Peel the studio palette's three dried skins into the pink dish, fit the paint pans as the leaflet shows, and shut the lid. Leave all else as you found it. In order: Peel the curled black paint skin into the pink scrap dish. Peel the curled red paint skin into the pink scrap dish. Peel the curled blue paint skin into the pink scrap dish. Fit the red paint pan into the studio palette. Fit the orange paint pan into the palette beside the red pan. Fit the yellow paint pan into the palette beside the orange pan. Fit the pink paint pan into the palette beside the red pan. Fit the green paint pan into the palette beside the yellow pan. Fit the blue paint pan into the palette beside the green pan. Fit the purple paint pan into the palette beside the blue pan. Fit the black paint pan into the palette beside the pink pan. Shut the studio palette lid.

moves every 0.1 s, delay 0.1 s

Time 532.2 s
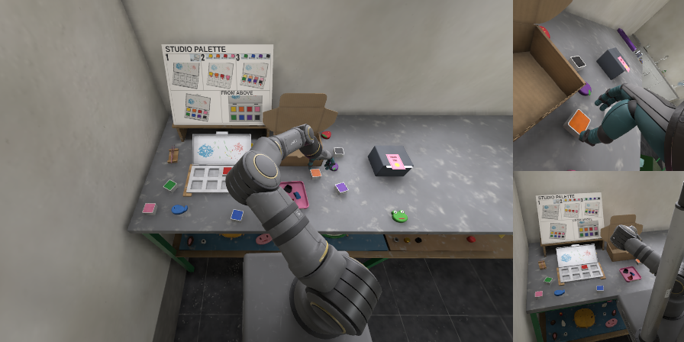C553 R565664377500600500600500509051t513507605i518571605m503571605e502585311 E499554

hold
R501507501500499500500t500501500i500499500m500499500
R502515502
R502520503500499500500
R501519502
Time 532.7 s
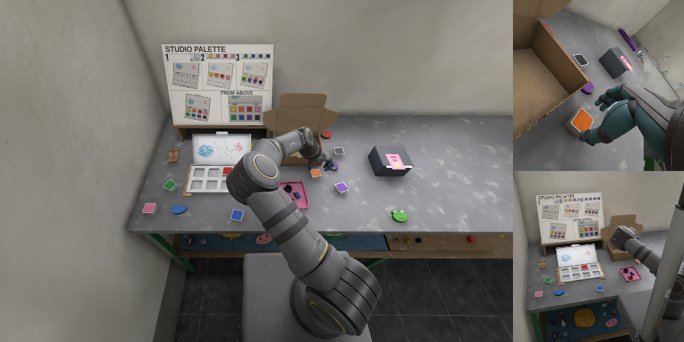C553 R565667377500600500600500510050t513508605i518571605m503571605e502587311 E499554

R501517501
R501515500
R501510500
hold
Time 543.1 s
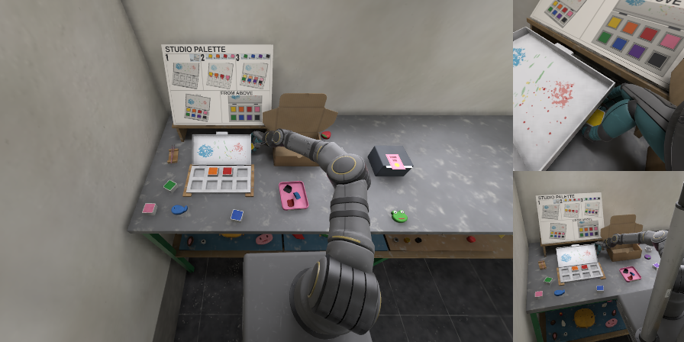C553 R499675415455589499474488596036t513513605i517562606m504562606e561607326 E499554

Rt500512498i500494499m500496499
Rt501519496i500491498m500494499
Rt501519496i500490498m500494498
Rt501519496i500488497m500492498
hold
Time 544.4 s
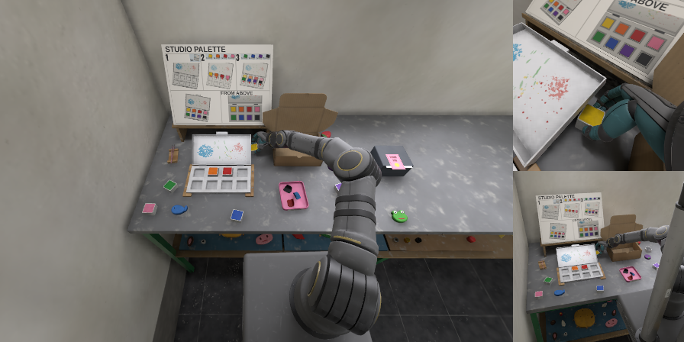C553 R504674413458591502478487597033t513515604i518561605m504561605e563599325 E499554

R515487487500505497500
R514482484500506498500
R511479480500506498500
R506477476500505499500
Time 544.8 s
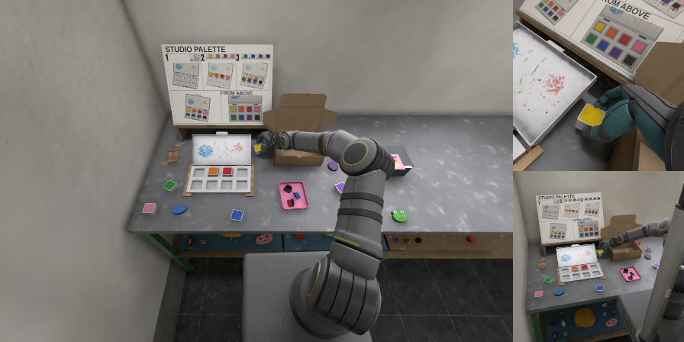C553 R510668407462592506484487598033t513515604i518561605m504561605e562583320 E499554

R500476471499504500500
R494477463499504501500
R488480457499504502500
R476485458500504502500
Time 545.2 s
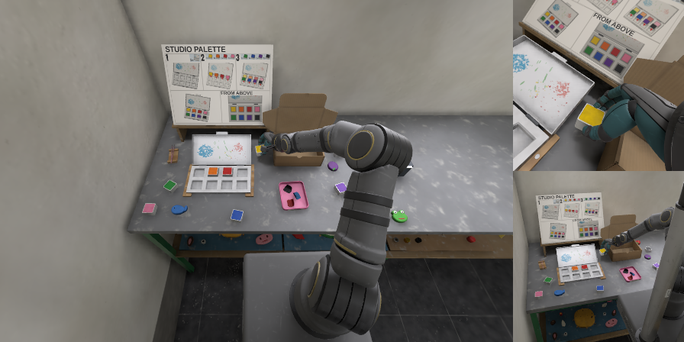C553 R509661397462592508489487599033t513515604i518561605m504561605e558570315 E499554

R464490465499505502500
R451495477499505502500
R444500486499505502500
R440502492500504502500
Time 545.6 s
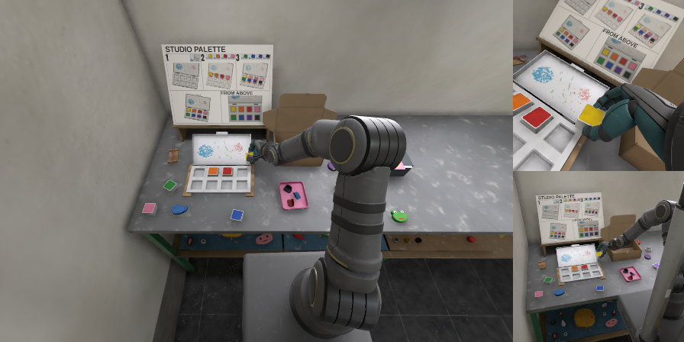C553 R497656384460591510496487599033t513515604i518561605m504561605e543559308 E499554

R439503493500504502500
R438503493500504502500
R440503493500504502500
R446504494500503501500
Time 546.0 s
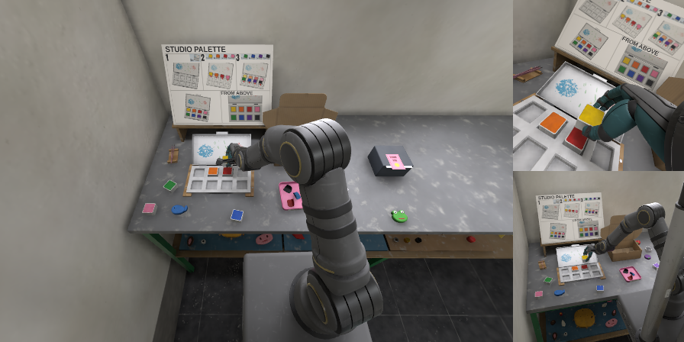C553 R471658381458590512503488599033t513515604i518561605m504561605e518562305 E499554

R453506496500503501500
R459510498
R463514499
R470516500
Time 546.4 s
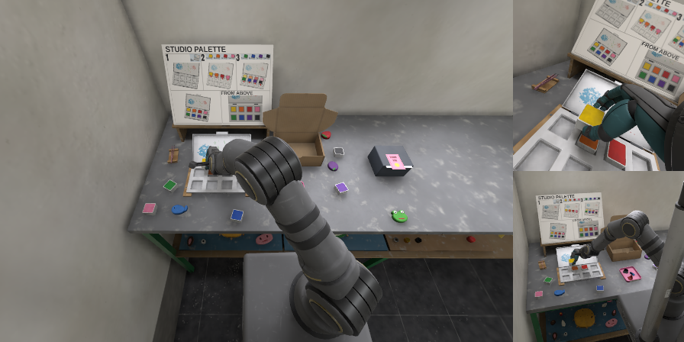C553 R455660381457590513506488599033t513515604i518561605m504561605e506567301 E499554

R476515501t502519496i499489498
R487510501
hold
hold
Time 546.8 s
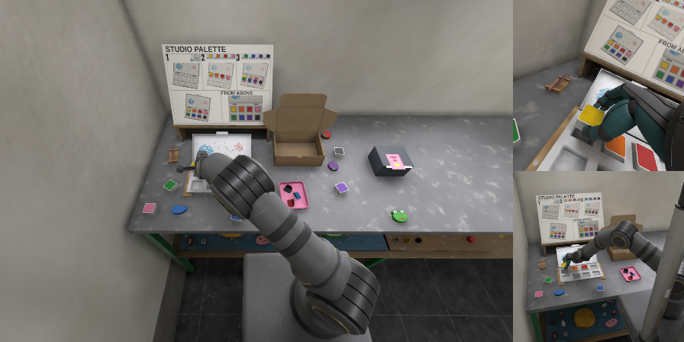C553 R445666381457590513506488599033t513515604i517561605m504561605e497575299 E499554

R501499500501500501500
hold
hold
hold
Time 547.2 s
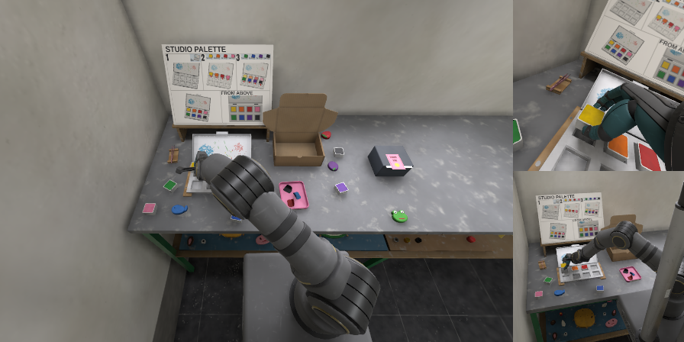C553 R445666381457589514506487599033t513515604i517561605m504561605e498576300 E499554

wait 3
R502500501
hold
hold
R501499500
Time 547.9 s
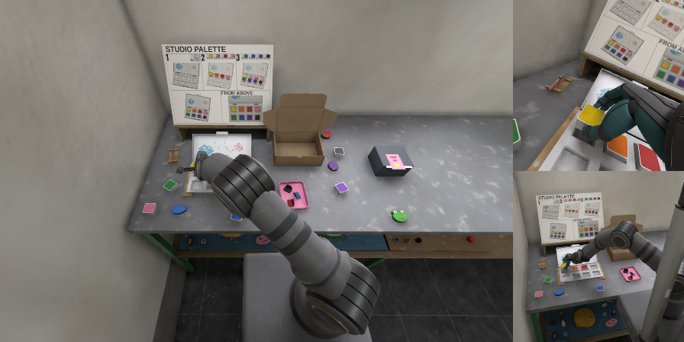C553 R445666381457589514506487599033t513515604i517561605m504561605e498576300 E499554

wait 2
R502506501499499500500
R504512502499498500500
R504515502499498500500
R502512501
R501510500
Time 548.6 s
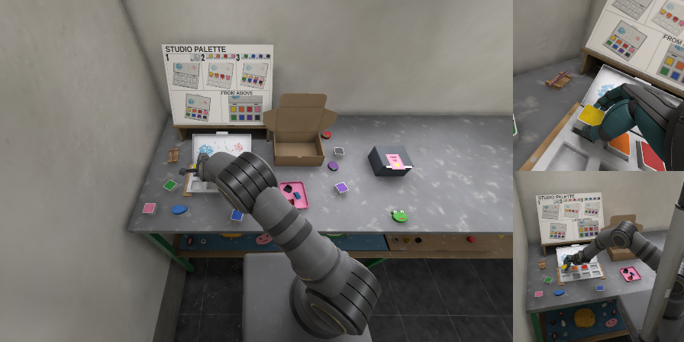C553 R446670381457589512504488599033t514515604i517561605m504561605e499577303 E499554

R501509500
R501506500
hold
hold
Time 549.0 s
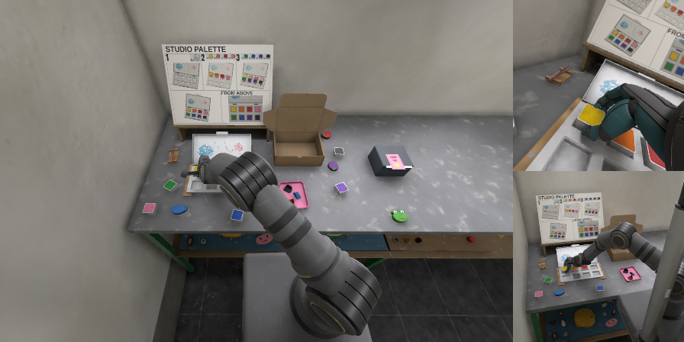C553 R446673382457589512504488599033t514515604i517561605m504561605e499579305 E499554

Rt500518496m500494498
R501501499t500508499i500495499m500497499
R501500498t500499500i500499500m500499500
Ri500501500m500501500
Rt500498500i500501500m500502500
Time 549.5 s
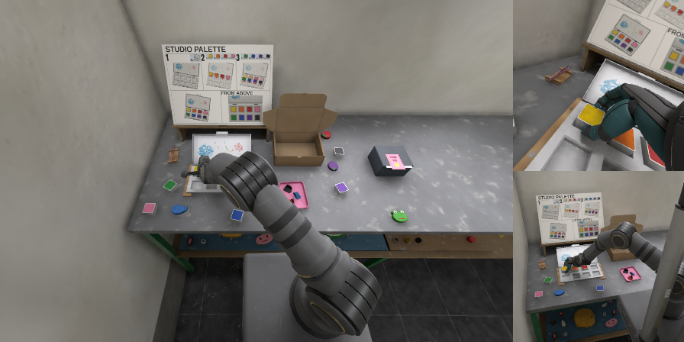C553 R446673381457589512504488599034t515515604i517562605m504562606e500579305 E499554

Rt500498500i500502500m500502500
Rt499496500i500503500m500503500
Rt499496500i500503500
Rt499495500i500502500
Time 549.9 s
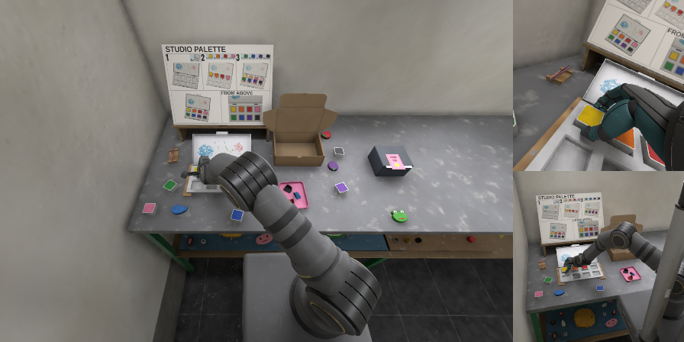C553 R446673381457589512504488599039t515513604i517565606m503565606e499579305 E499554

R500494500500499500500
R500484499500498499500
R497476497501493498500t499494500i500506500m500506500
R493474492502487497500t499497500
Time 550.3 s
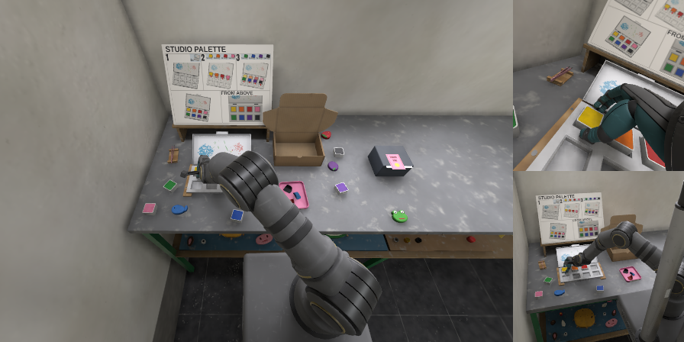C553 R446671381457590512503488599044t514509604i517566606m503566606e500578304 E499554

R489476489503482495500
R486477487504480494500t499501500i500501500
R484479485504480494500
R483482482503480495500
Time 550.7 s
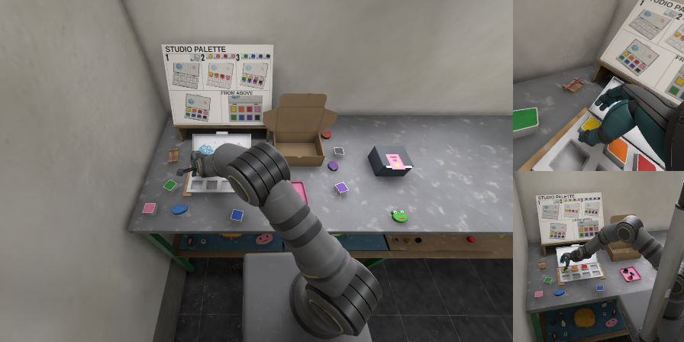C553 R442662377461592507482485597052t513506604i517572606m503571606e505572304 E499554

R482484481503480495500
R481486481503480495500
R480489480503480494500
R480491479503480494500
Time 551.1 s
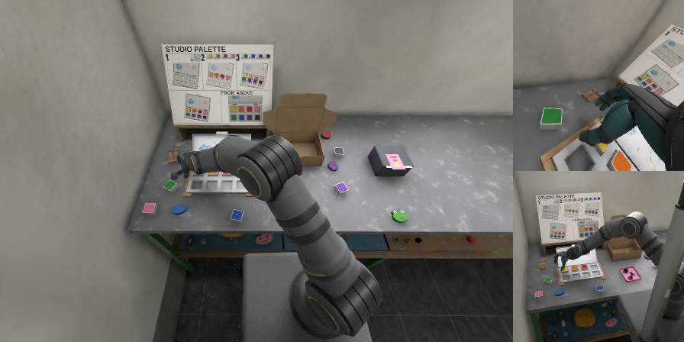C553 R434656369468595501453483587051t513507604i517571606m503571606e509568305 E499554

R480493479503480495500
R479495479503480495500
R479497479503480495500
R479498478503480494500
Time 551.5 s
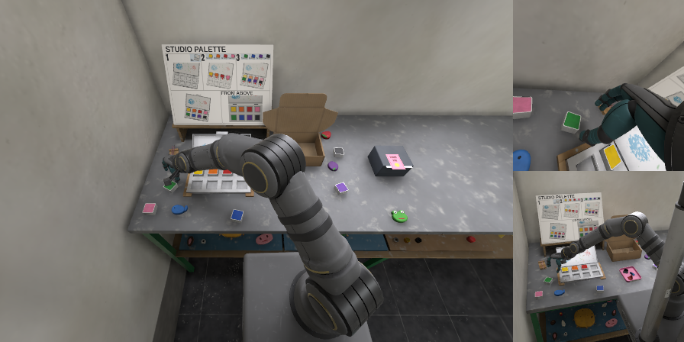C553 R426654361476597497431485571051t513507604i517571606m503571606e510570307 E499554

R480499479503480495500
R479501478503480495500
R479503479503481495500
R479504478503480494500
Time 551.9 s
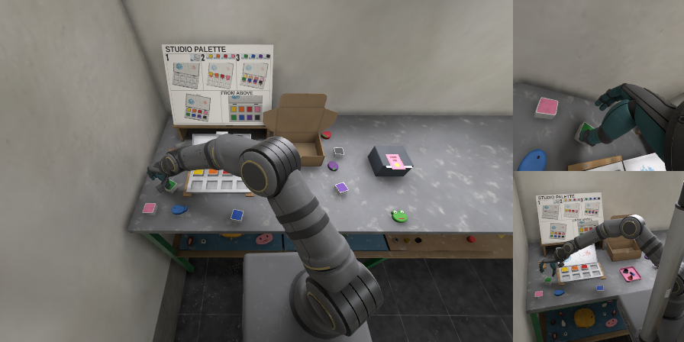C553 R419654354483598496416488553051t513507604i517571606m503572606e509573308 E499554

R479506478503480494500
R481509479503480494500
R482513480503480495500
R483516482503481495500
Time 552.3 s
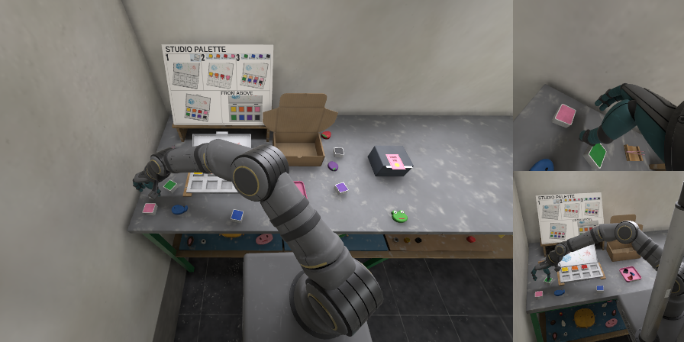C553 R411656346492600497404493529051t513507604i517571606m503572606e504579310 E499554

R487516487503483496500
R492515491502486496500
R497511496501491498500
R499505498501496499500
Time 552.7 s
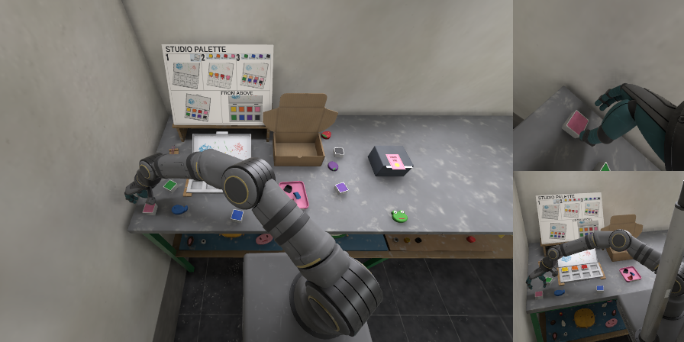C553 R406662340499600499400499506051t513507604i517571606m503572606e499589310 E499554

hold
R501499500
hold
Rt500501500i500501500m500499500
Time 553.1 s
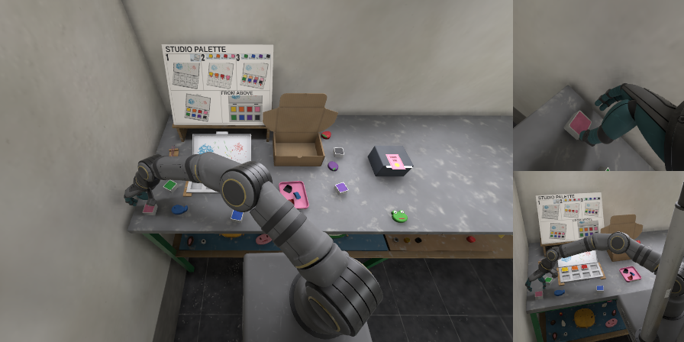C553 R405664340500600500400500502051t513507604i517571606m503572606e498591310 E499554

R501504500i500499500
R502512500
R502518500500501500500
R502519501
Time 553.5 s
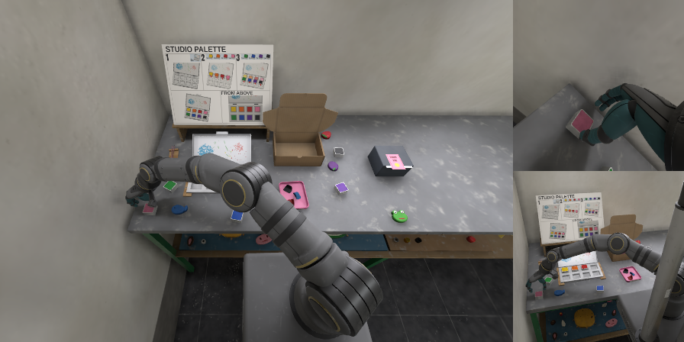C553 R406667340500600500400500502050t513508604i517571606m503571606e498592310 E499554

R502517501
R502516501
R501511500
hold
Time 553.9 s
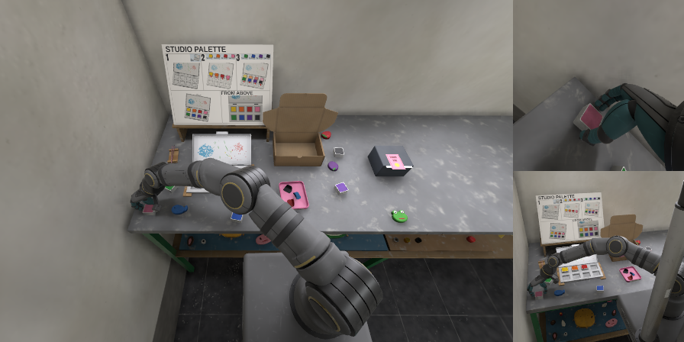C553 R406674340500600500400500503050t513508604i517571606m503571606e498596311 E499554

hold
Rm500499500
Rt500505500i500496500m500495500
hold
Rt500505500i500496500m500494500
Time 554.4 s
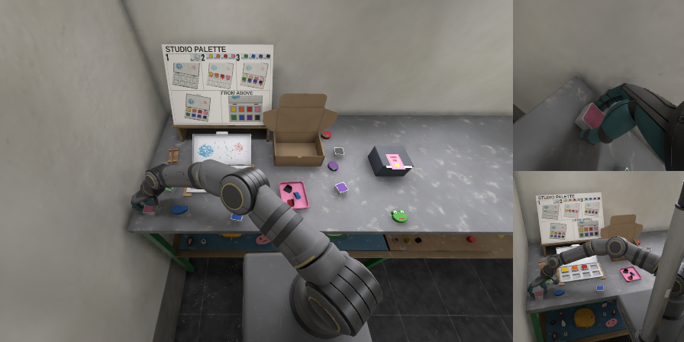C553 R406674340500600500400500503046t513510604i517569606m503568606e497597311 E499554

Rt500504500i500495500m500494500
Rt500504500i500495500m500494500
Rt499504500i500494500m500494500
Rt499499500i500494500m500499499
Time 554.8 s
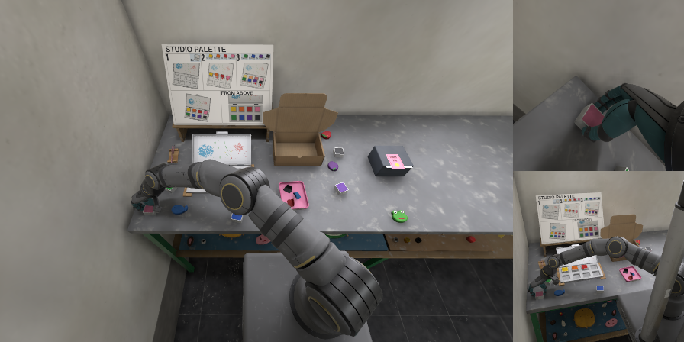C553 R406674340500600500400500503036t513514605i517563606m503562606e497597311 E499554

Rt500501500i500498500m500498499
Rt501509499i500495499m500496499
Rt501517497i500492498m500494499
Rt502520496i500489497m500493498
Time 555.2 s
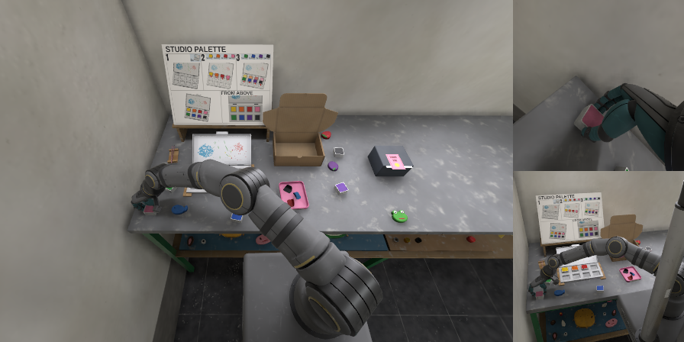C553 R406674340500600500400500503034t513513605i517561606m503561606e497597311 E499554

hold
Rt501520496i500488497m500492498
hold
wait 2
R504489502
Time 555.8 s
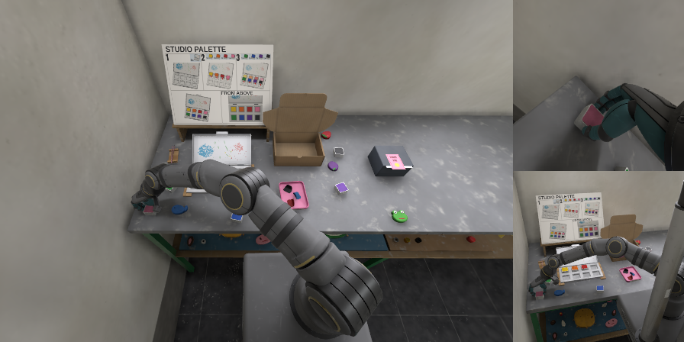C553 R406674340500600500400500503033t513514605i518560605m503560606e497597311 E499554

R509478505
R523469512
R536467518
R546470523
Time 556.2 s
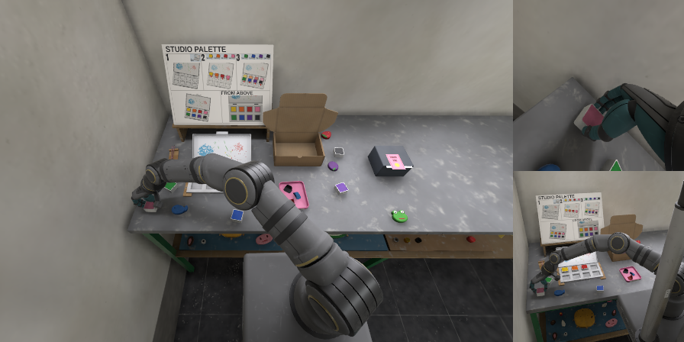C553 R409668342500600501400500503033t513514605i518560605m503560606e501591312 E499554

R550475525499499500500
R552481526
R554485527
R555490527
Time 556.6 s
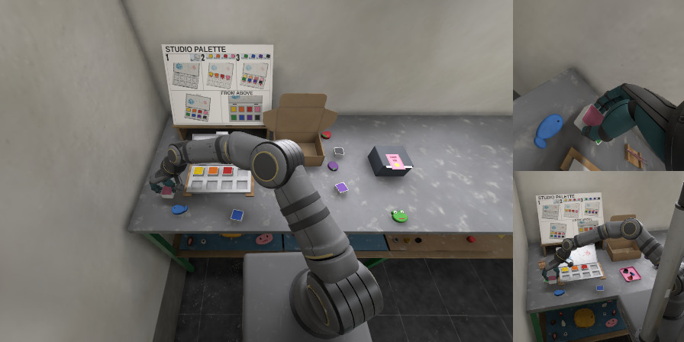C553 R427658351500600500400500503033t513514605i518560605m503560606e516580317 E499554

R555493526
R555497526
R555499527
R555501527
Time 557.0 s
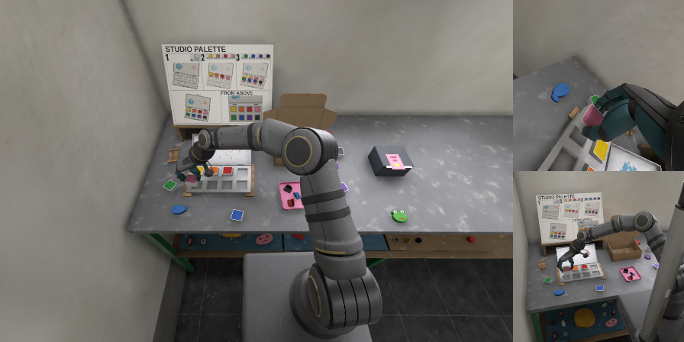C553 R450656361500600500400500502033t513514605i518560605m503560606e535576320 E499554

R555503527500499500500
R555506527
R555508527
R553512526
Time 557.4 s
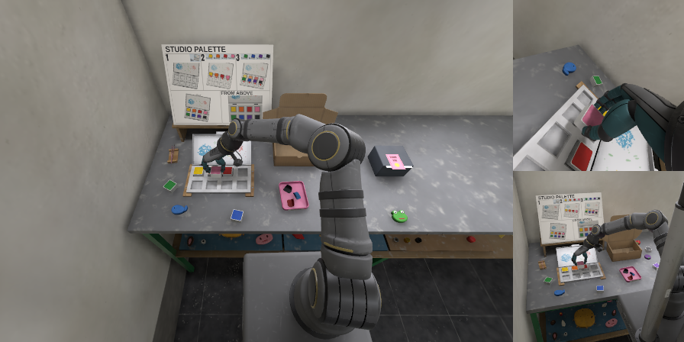C553 R469657370500600500400500502033t513514605i518560605m503560606e544577321 E499554

R549516525
R537519519
R524519513
R512512506
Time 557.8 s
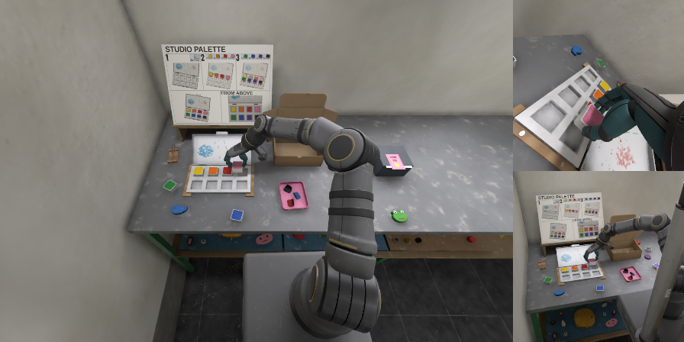C553 R487663379500600500400500502033t513514605i518560605m503560606e553583323 E499554

R504505502
hold
hold
hold
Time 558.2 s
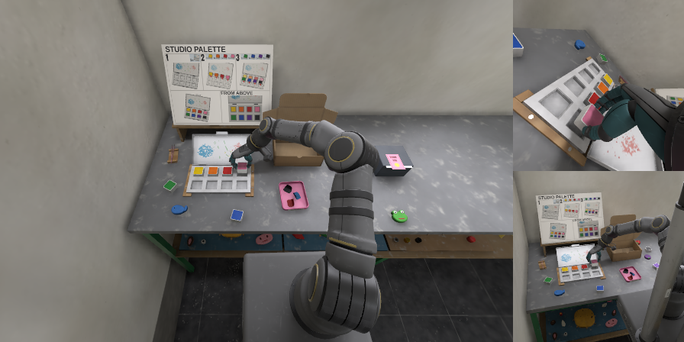C553 R490666381500600500400500502033t513514605i518560605m503560606e554585324 E499554

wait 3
R500499500
hold
hold
R500507499500498500500
R500513499500497500500
R500515499
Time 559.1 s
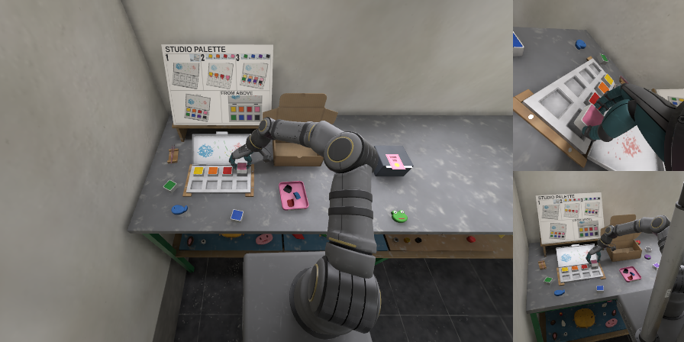C553 R489668380500600500400500500033t513514605i518560605m503560606e554586324 E499554

R500513499
R501511499t502520496i499488497
R501510500t502515497i499491498m501494498
R502505500t501505499i500497499m500498499
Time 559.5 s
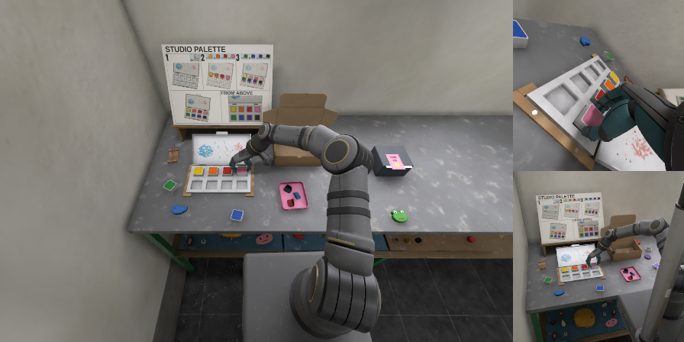C553 R489673380500600500400500499033t513514605i518560605m503560606e553589325 E499554

R503500500t500499500i501500500m500501500
Rt499499500i501501500m500502500
Rt499498500i500502500m500502500
Rt500498500i500502500m500502500
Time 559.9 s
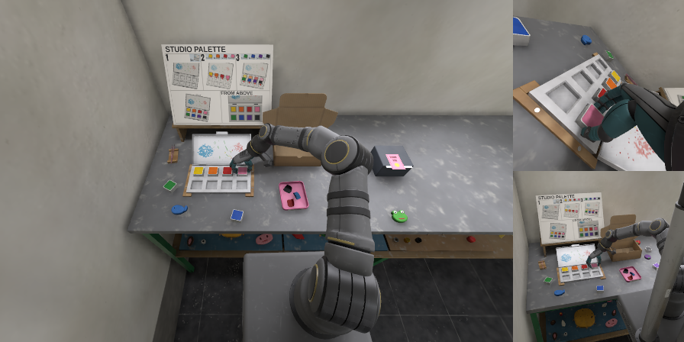C553 R490673380500600500400500499037t513513605i518562605m503562606e554590325 E499554

Rt500496500i500504500m500504500
Rt500498500i500503500m500503500
Ri500503500m500503500
R500493500t500501500
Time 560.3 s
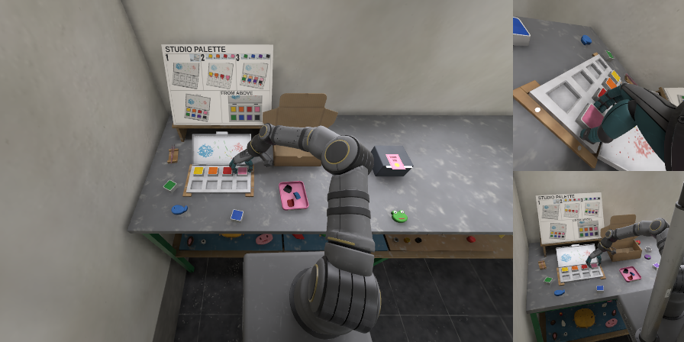C553 R490673380500600500400500499043t513510605i518566605m503566606e554590325 E499554

R498483499500501500500t500502500
R487474497500504500500t500497500i500505500m500505500
R470471492500508500500
R455473489500511500500
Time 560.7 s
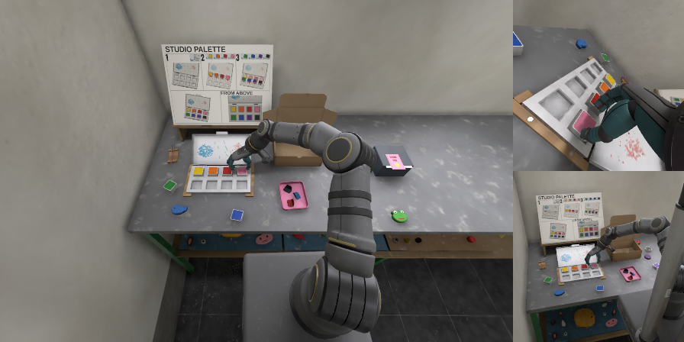C553 R487667380500600500400500502047t513510605i518569606m503569606e553586324 E499554

R446479486500512500500
R442485486500512500500
R441490486500512500500
R440493486500512500500
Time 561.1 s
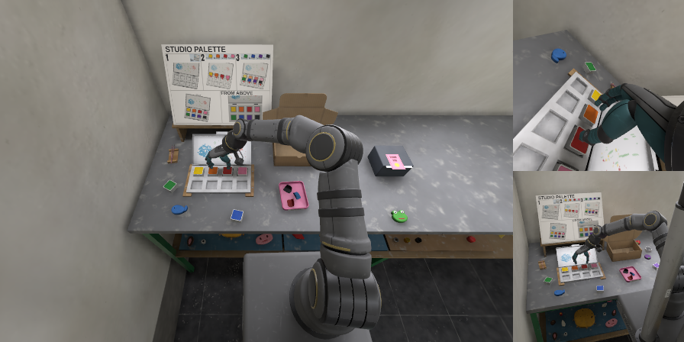C553 R466659375501600500402501518051t513507605i518571605m503571606e542578322 E499554

R440494485500512500500
R440496485500512501500
R441498486500513501500
R442502486500513500500
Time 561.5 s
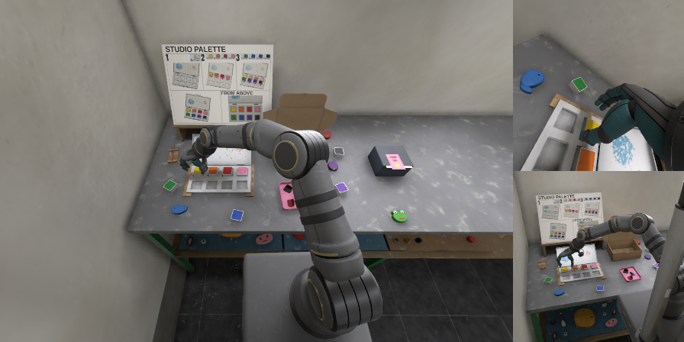C553 R443658370500600499406501533051t513507605i518571605m503571606e525576319 E499554

R442506486501512500500
R451511487501511500500
R465516491501509501500
R481514495500506501500
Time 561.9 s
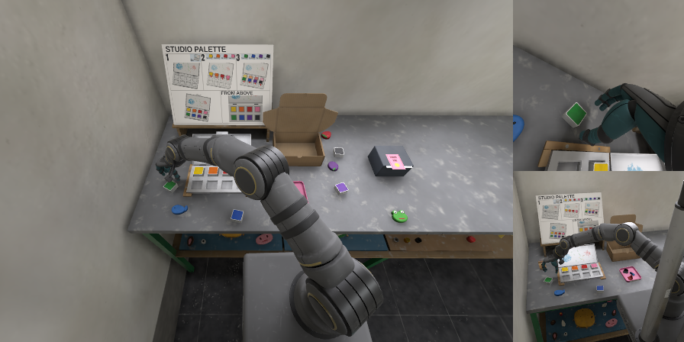C553 R422662365500600500412500548051t513507605i518571605m503571606e503584311 E499554

R492508498
hold
hold
hold
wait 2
